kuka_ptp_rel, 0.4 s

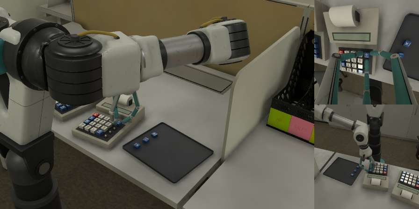R joints 88 22 -115 119 73 -57 -146, 424 80 58, -3 21 -98, -38 -91 -18, 25, tips 0 -19 199, 17 10 200, -17 10 200. Torso joints 378. Camera -344 -670 821, 67 50 -55, 61 -79 1

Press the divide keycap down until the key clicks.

PTP_REL {A1 1.74, A2 -6.71, A3 -0.33, A4 -2.95, A5 3.52, A6 -7.05, A7 2.74}
GRIP(8.5)
SET_thumb({thumb_x 0.0, thumb_y 7.4, thumb_z 0.0})
SET_index({index_x -7.0, index_y -4.1, index_z 0.0})
SET_middle({middle_x 7.0, middle_y -4.1, middle_z 0.0})
